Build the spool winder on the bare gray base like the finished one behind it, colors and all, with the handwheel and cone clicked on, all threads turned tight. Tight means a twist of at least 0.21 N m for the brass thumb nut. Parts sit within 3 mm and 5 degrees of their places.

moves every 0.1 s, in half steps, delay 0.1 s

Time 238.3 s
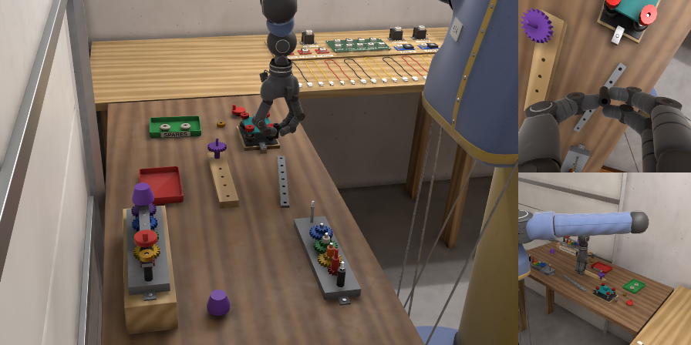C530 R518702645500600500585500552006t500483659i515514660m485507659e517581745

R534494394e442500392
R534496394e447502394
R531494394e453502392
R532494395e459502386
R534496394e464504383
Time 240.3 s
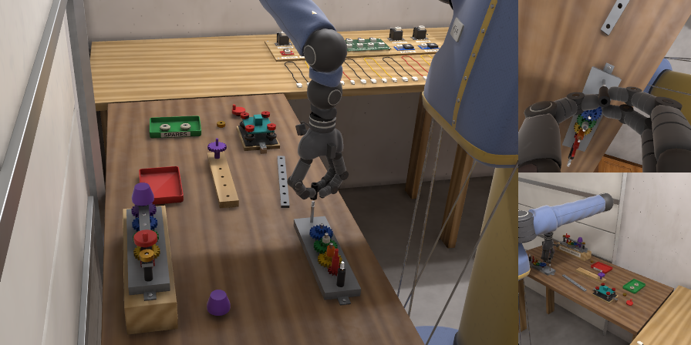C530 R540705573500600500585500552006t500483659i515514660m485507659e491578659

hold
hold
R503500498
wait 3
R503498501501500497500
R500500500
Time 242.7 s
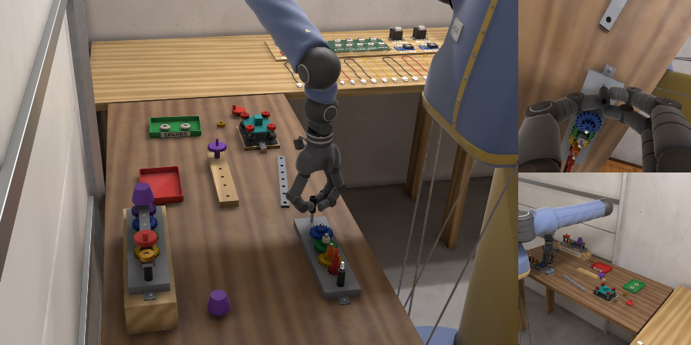C530 R539715573502600501585498552006t500482659i515514660m485507659e491587659

R502526499e498514501
R502516499e499514503
R502506499
hold
hold
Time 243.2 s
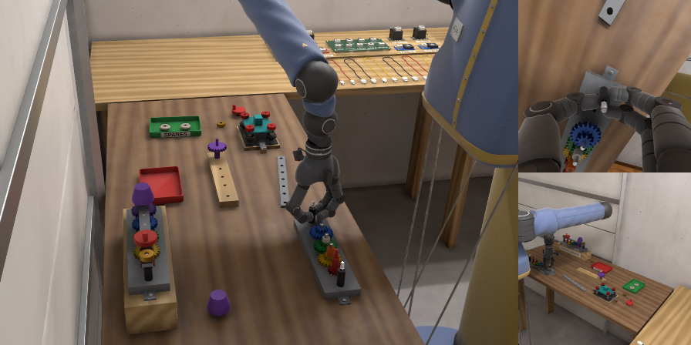C530 R539722573502600500585498552006t500482659i515514660m485507659e490591658

hold
Ri500496498
Rt500501500i500499500
Rt500499500i500501500m500501500
Rt500498500i500502500m500503500
Rt500496500i500504500m500504500
Rt500495500i500504500m500505500
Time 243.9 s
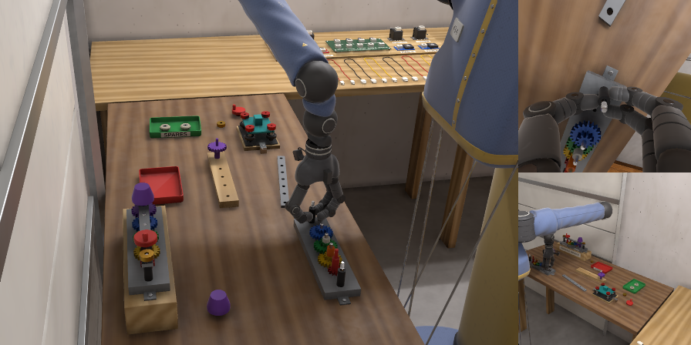C530 R539722573502600500585498552009t500481659i515515660m485509659e490591658

Rt500494500i500506500m500511501
Rt500497500m500511501
hold
Rt500501500
hold
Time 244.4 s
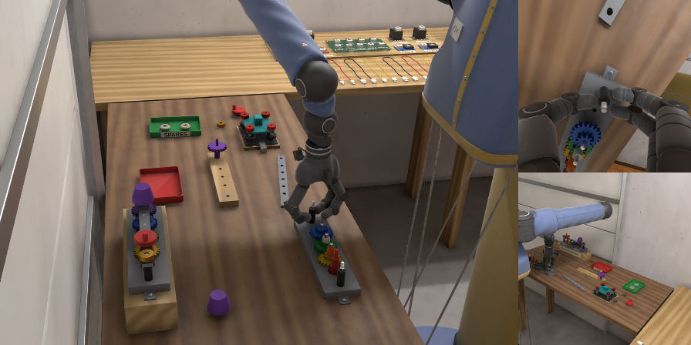C530 R539722573502600500585498552024t500475659i515521660m485521660e490591658

hold
R503496498
R503484498
R502468499
R502452499
R502444499
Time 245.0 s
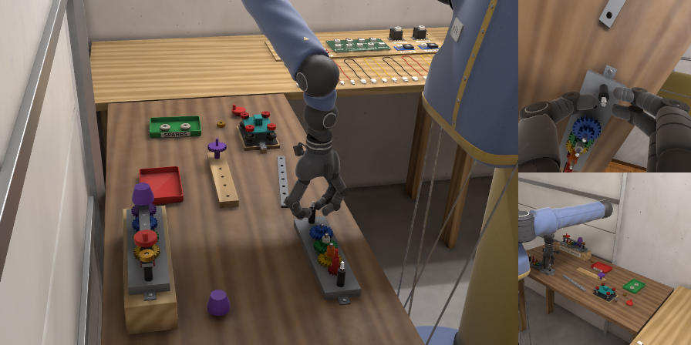C530 R539719573502600500585498552023t500476659i515522660m485522660e490588659

R503452498
R503466498
R502482499
hold
hold
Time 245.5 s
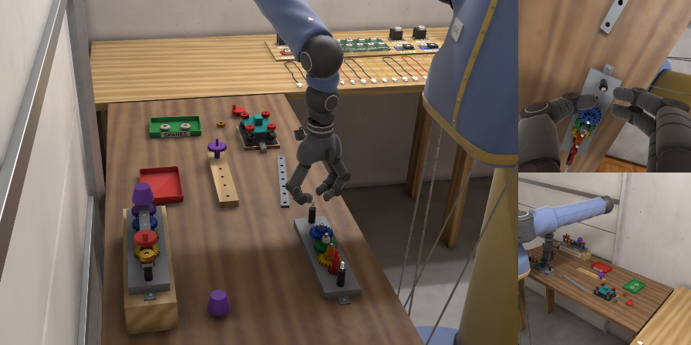C530 R539708573502600500585498552023t500476659i515522660m485522660e491581660

hold
R497490507t500492500i500508500m500508500
R488484518500502500500t500486503i500517506m500516506
R466486544500504500500t500483511i500524518m500524518e504486564
R446494571500506500500t500480517i500521517m500521517e507488598
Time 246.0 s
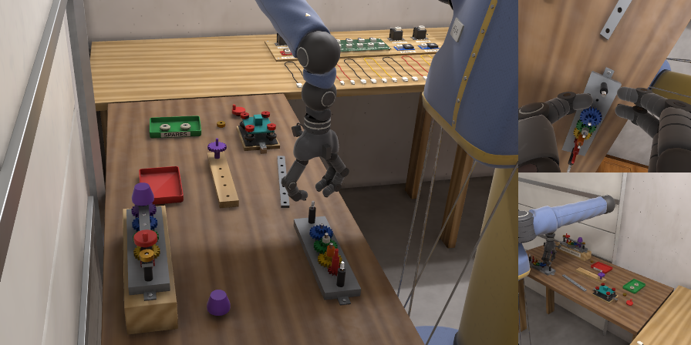C530 R537707576502600500586498551043t500467661i515532664m485532663e491580663

R432496590500506500500i500513510e512492624
R424496600500506500500m500505503e519494631
R421494599501508502500
R421494599501508502500
R423496598501508502500t500499499
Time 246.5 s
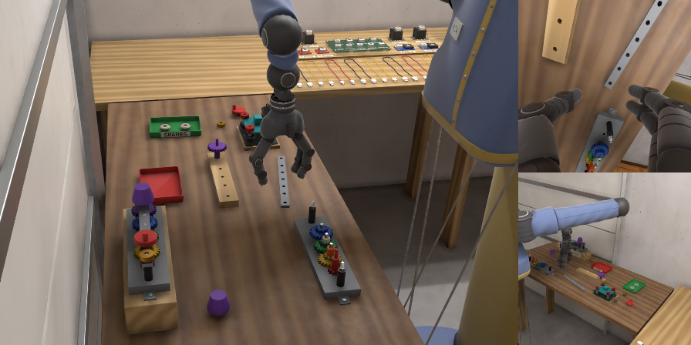C530 R517706602502600500589498546078t500450677i515549678m485550678e495576695

R421496599501508502500e539496615
R422496601501506502500e543494606
R421494599501506502500e543498596
R421494599501508502500e545500590
R423494598501508502500e544500581
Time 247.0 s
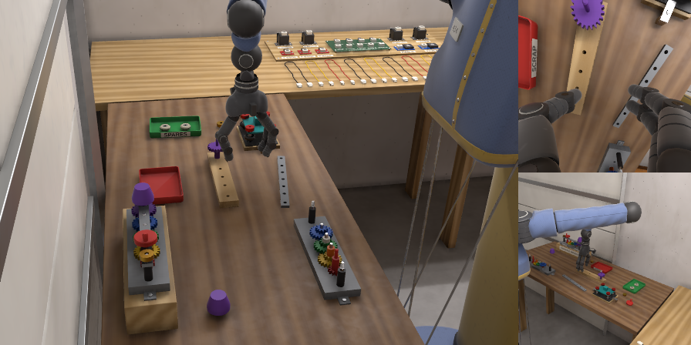C530 R494705630501600500592499540079t500449676i515549678m485550678e506576725

R427494593499506503500e541504571
R433498584501506504500e536506558
R449514564502506503500e522514538
R465528545e509520518
R481534522
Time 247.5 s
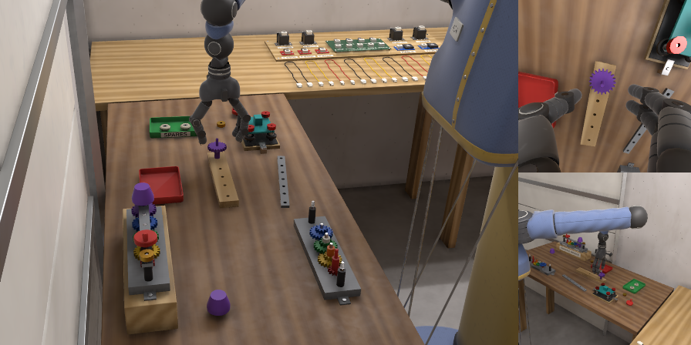C530 R477707652500600499594500535079t500449676i515549678m485550678e516576742

R494528506
R503516498
R503502498
hold
hold
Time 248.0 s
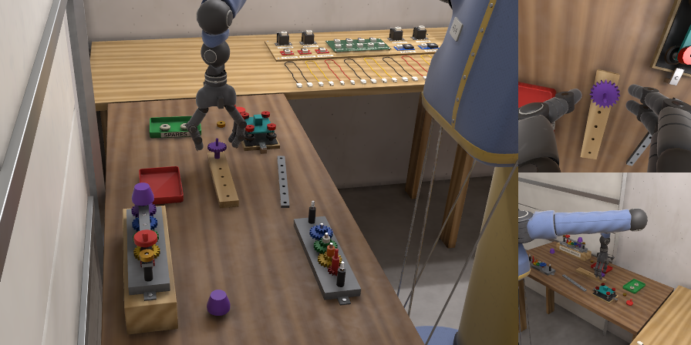C530 R475713654500600500594500535079t500449676i515549678m485550678e516580743

hold
hold
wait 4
R503508498t500505498i500495497m500495498
R502520499
R502524499t500505496i500494494m500495496
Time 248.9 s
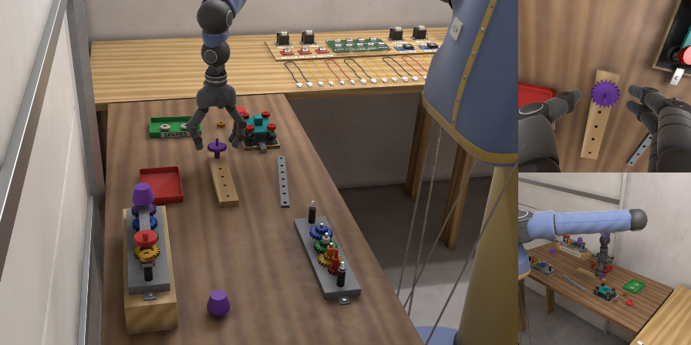C530 R475713654500600500594500535078t500449676i515549678m485550678e515580743

R501522497t500505493i500494493m500494493
R503516498500498500500t500505493i500495493m500495493
R503510498t500505492i500496492m500496492
Rt500504494i500496493m500496493
Ri500496493m500496493
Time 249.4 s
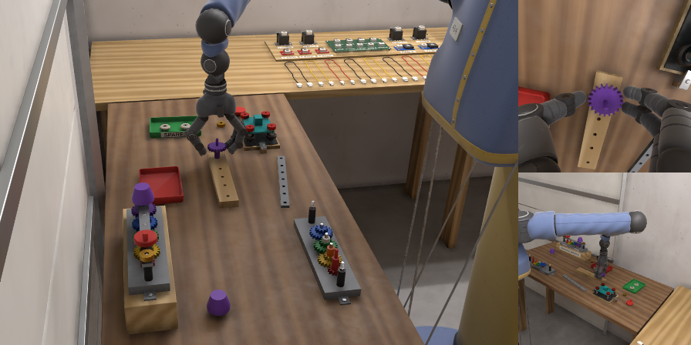C530 R474719654500600500594500535059t500458668i515539668m485540670e514584742

Rt500501498i500495496m500495494
Rt500501497i500496498m500496496
R502498499t500502496i500496499m500496498
Rt500502499i500499499m500496499
Rt500501503i500498499m500501500
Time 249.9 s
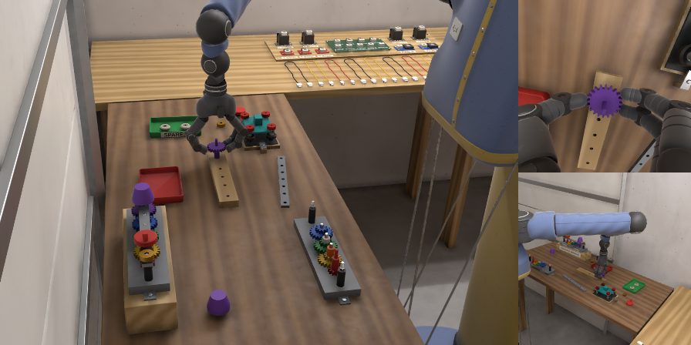C530 R474720654500600500594500535049t500462661i515533661m485533661e514584742

Rt500503502i500496498m500499499
Rt500507500i500495498m500497499
hold
R503494498t500508496i500494499m500495498
R503484498t500507495i500493499
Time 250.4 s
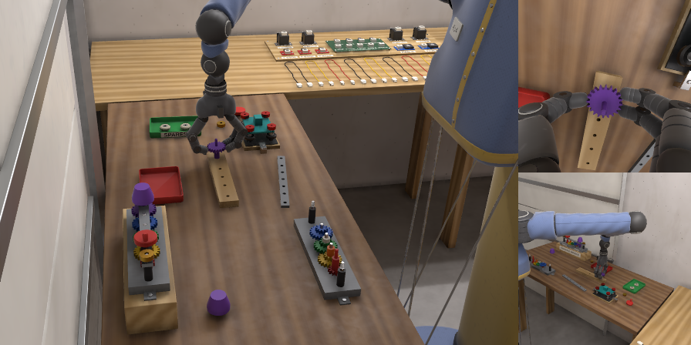C530 R474720654500600500594500535047t500463663i515532660m485533660e514584742

R503470498
R503460498t500506497e506480506
R508456490e504478502
R526458466500504500500e496480491
R544462440500506500500e485484474
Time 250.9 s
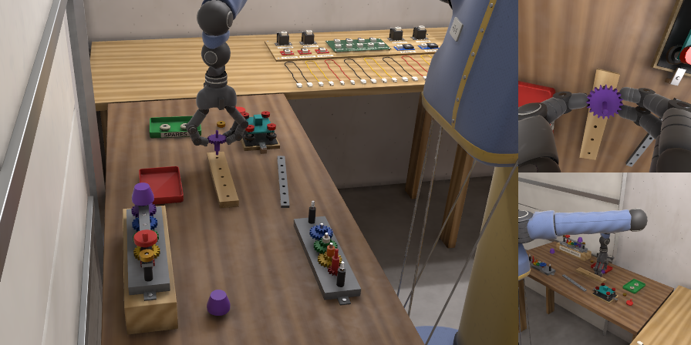C530 R475712653500600500594500535046t500464661i515531660m485532660e516580743

R558472421500506500500e475492459
R564480411500508500500e469498449
R565484410500508500500e466500441
R568484410499508498500e468498440
R567482409497508499500e468498433
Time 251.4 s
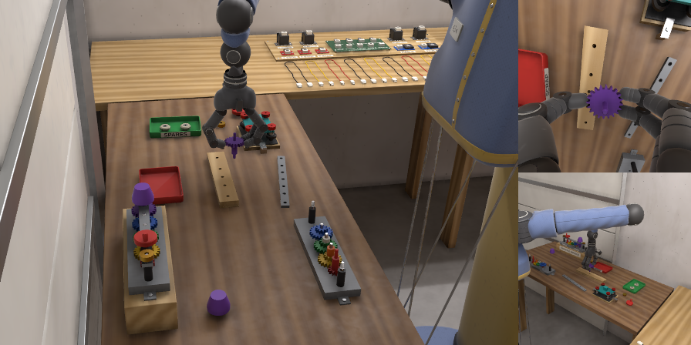C530 R490706633499600500596501529046t500464661i515531660m485532660e509576730

R567484409498510501500e467496428
R568484410498510501500
R568484410499508498500
R565482410499508498500
R565482410498508501500e474496409
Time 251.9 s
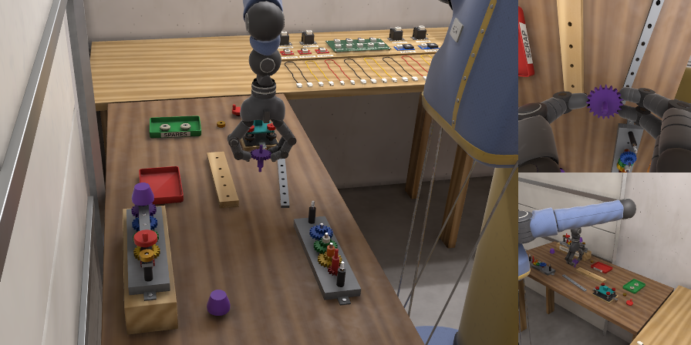C530 R508702609499600499598502520046t500464661i515531660m485532660e499575709

R565484410498508501500e477492403
R567484409497508499500e482498402
R568484410497508499500e486500402
R566484411498508501500e488502401
R564484411500508500500e493492395
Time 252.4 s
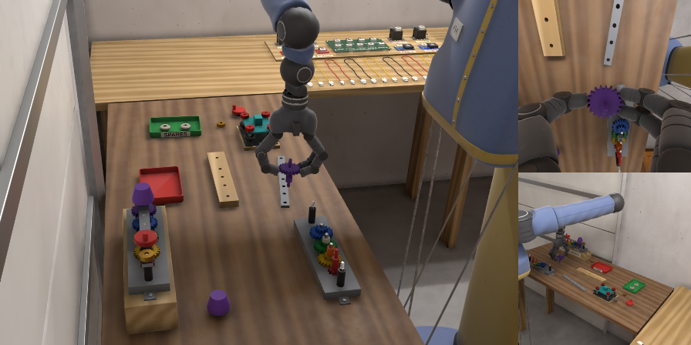C530 R525698584498600498599502513046t500464661i515531660m485532660e493573680

R561490415499508498500e506462389
R551508431498506501500e507472405
R538528452498504501500e500510438
R522542476e495536470
R507542493
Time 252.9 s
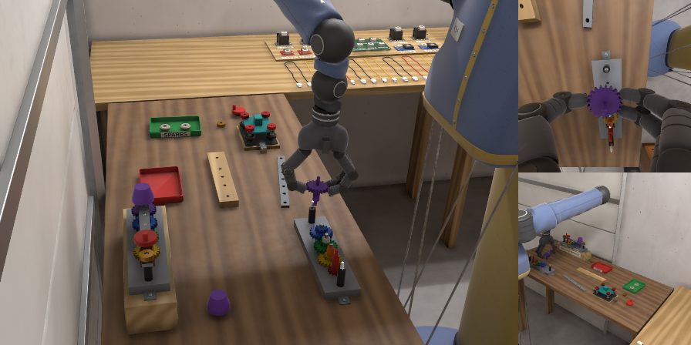C530 R540699565497600498600503506046t500464661i515531660m485532660e493569652

R500540500
R502540499
R503534498
R503526498
R503514498
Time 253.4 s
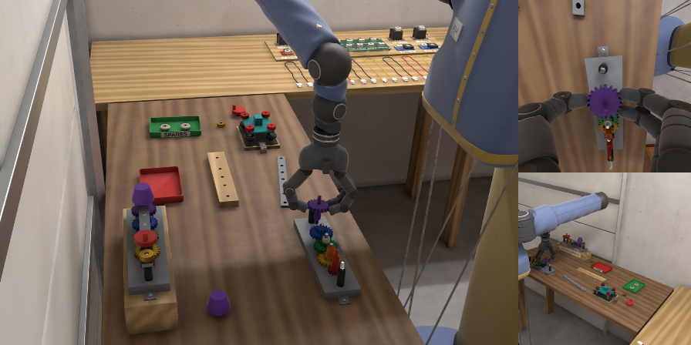C530 R540711564498600497600503506046t500464661i515531660m485532660e492578649

R502504499i500493497m500496499
hold
hold
hold
R502500499503500498500
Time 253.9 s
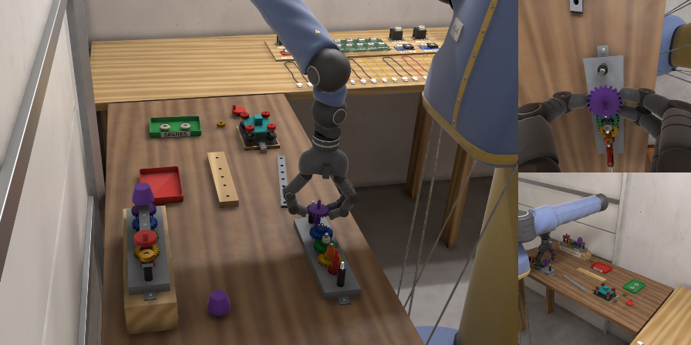C530 R540713564497600497600503506046t500463661i515531660m485532660e492580649

R502502499505500497500
R502504499505502497500
R502504499505502497500
R502506499
R502506499502500499500
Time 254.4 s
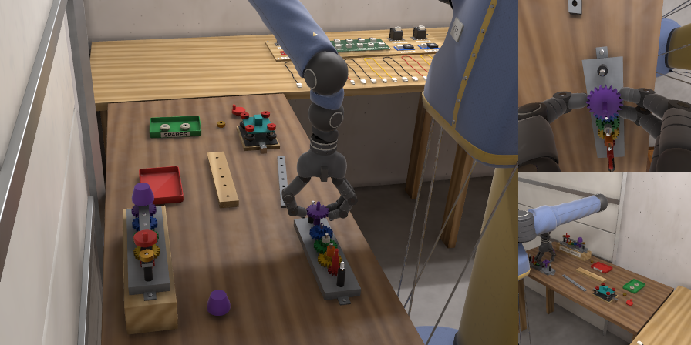C530 R540714564500600501600500505046t500463661i515531660m485532660e492581647

R502506499
R503504498
R503504498
R503504498
R503504498
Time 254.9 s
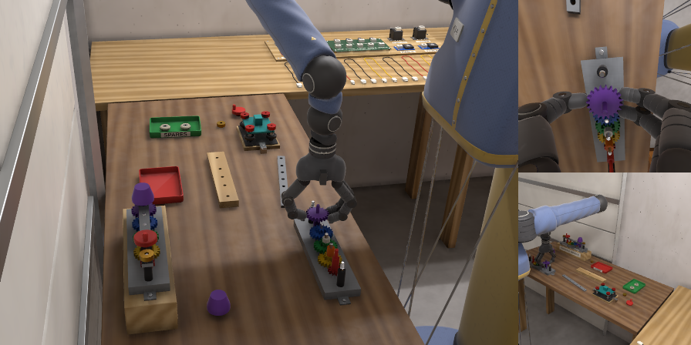C530 R540716564501600501600499505046t500463661i515531660m485532660e492582647

R502504499
R502502499
hold
hold
R503504498
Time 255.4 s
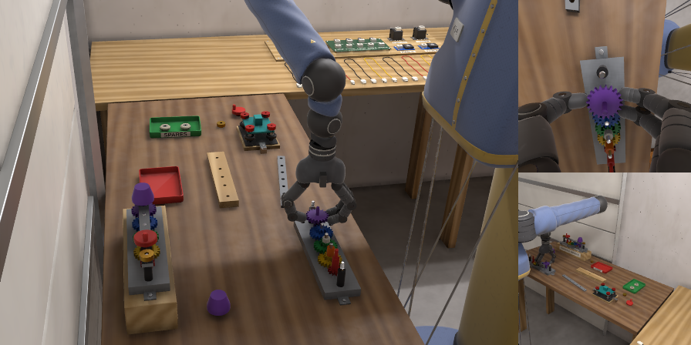C530 R540717564501600501600499505046t500463661i515531660m485532660e492584647

R503508498
R502510499e501504497
R502508499
R502506499
hold
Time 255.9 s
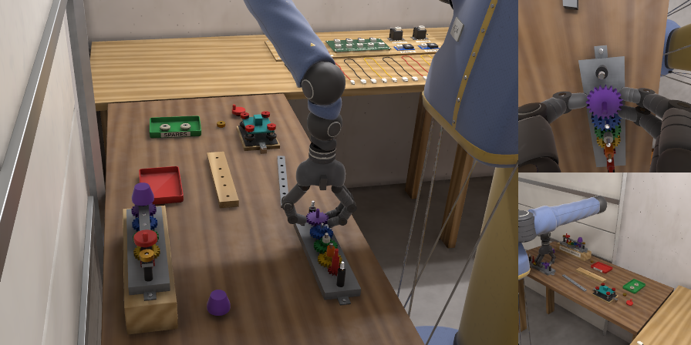C530 R540719564501600501600499505046t500463661i515531660m485531658e492584646

hold
hold
hold
hold
R502498499
R502494499
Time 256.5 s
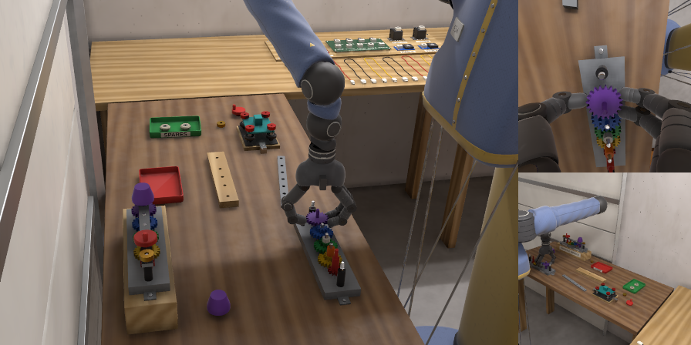C530 R540719564501600501600499506046t500463661i515531660m485531658e492584647

R502500499
R503504498
R502504499
R502504499
hold
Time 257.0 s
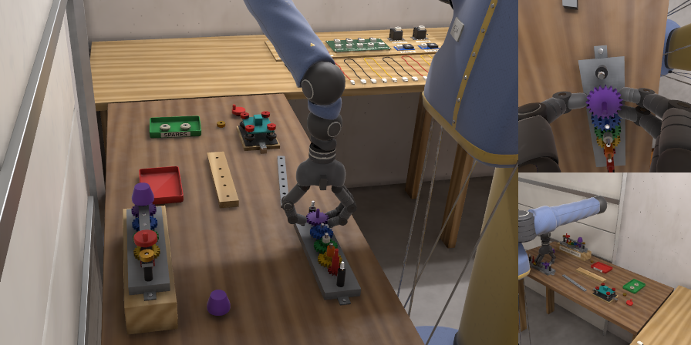C530 R540719564501600501600499505046t500463661i515531660m485532658e492584646

Rm500497501
R502502499
R502498499
R502496499
R502498499
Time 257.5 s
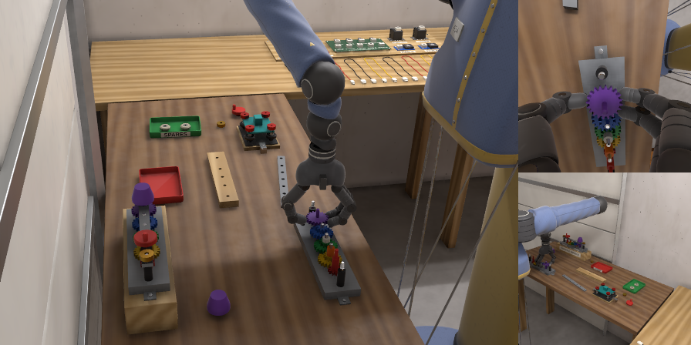C530 R540719564501600501600499505046t500463661i515531660m485532659e492584647

R502500499
R502502499
hold
R503500498
hold
R502500499
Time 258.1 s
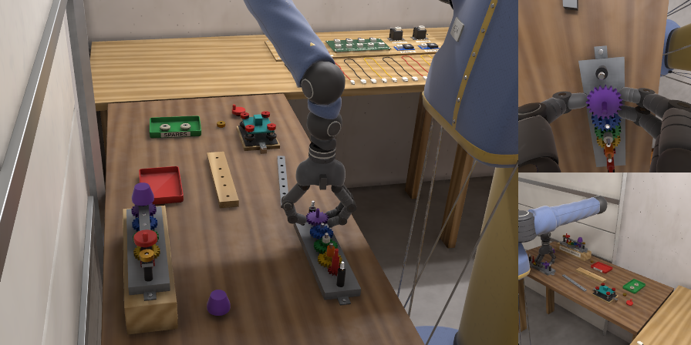C530 R540719564501600501600499505046t500463661i515531660m485532659e492584646

R501502502
R502504499
hold
R502504499
hold
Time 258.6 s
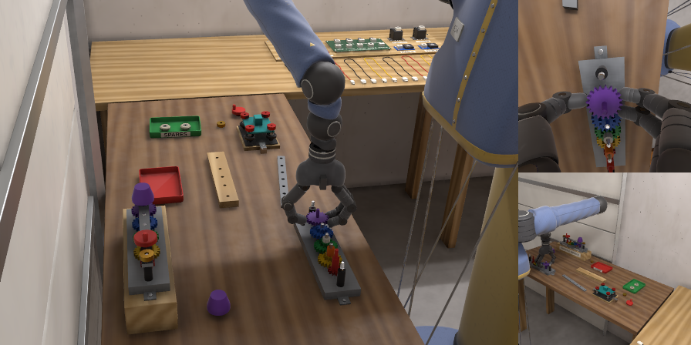C530 R540719564501600501600499505046t500463661i515531660m485531659e492584647

hold
hold
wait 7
R502498499i500493497m500498501
R502496499
R502498499
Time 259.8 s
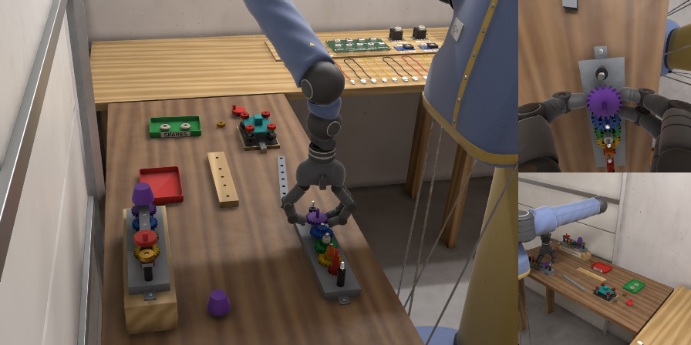C530 R540719564501600501600499505046t500463661i515531660m485532659e492584647

R502500499
R502502499
hold
R503500498
hold
R503500501
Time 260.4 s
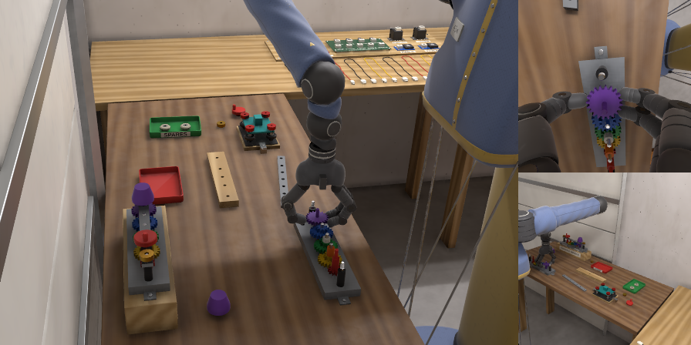C530 R540719564501600501600499505046t500463661i515531659m485532659e492584647

hold
R502504499
hold
R502504499
hold
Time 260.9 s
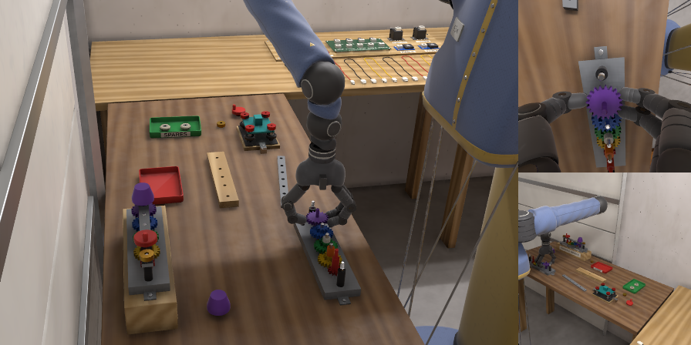C530 R540719564501600501600499505046t500463661i515531659m485532659e492585647

hold
R501500497t500505499i500494498m500498501
R501498497t500502500i500498500m500499501
Rt500499501i500501500m500501500
Rt500498503i500502500m500502501
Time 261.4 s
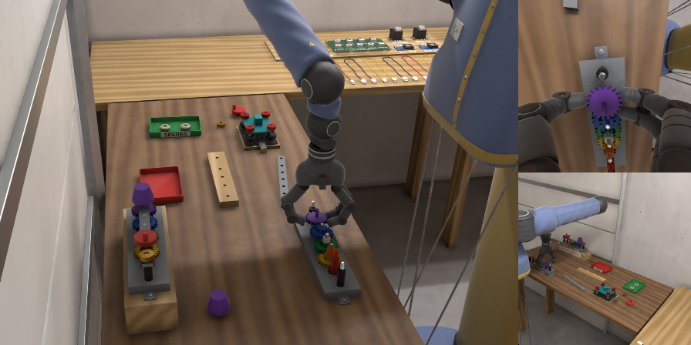C530 R540719564501600501600499505047t500462661i515531660m485532659e492585647

Rt500497505i500503501m500503504
Rt500496507i500504503m500505506
Ri500504504m500505507
Rt500500501i500502503m500506507
Rm500507507
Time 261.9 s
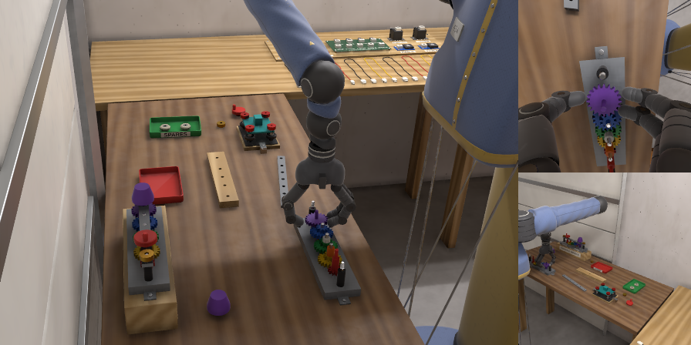C530 R540718564501600501600499505055t500457669i515536663m485533661e492584647

Rm500508507
Rt500500499m500509507
R504506499m500510506
R504504499m500511507
R504502499m500513506
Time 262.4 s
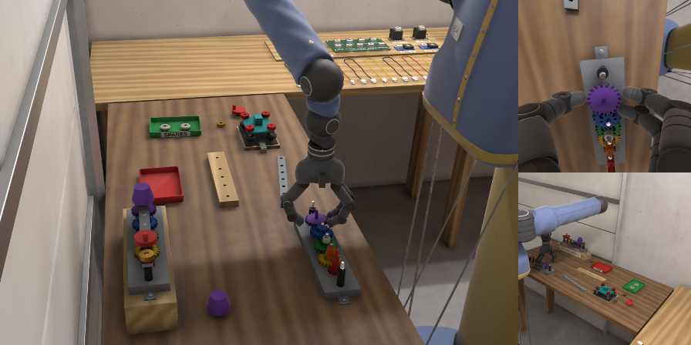C530 R540718564502600500600498505053t500459667i515536664m485532664e492584648

R504500499m500513506
R505498497i500503503m500503500
R503492498m500496498
Ri500502503
Rt500500499
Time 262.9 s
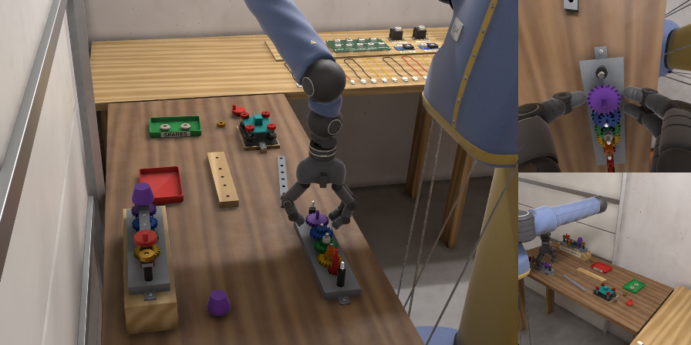C530 R540717564501600501600499505059t500459667i515539666m485542668e492584647

R503498498i500500501
hold
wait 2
R502496499
R502484499
R502472499
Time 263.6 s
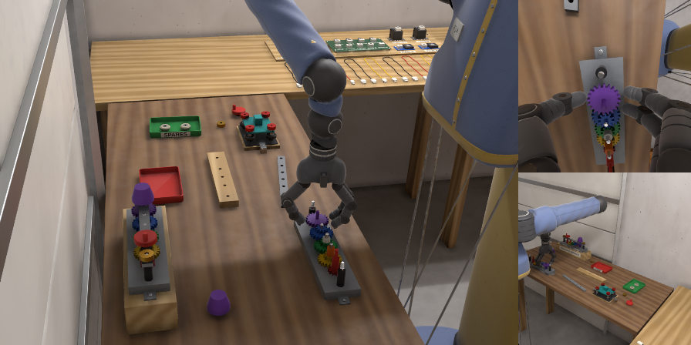C530 R540717564501600501600499505058t500459666i515539668m485540668e492583647

R503468498
R503474498
R502484499
hold
hold
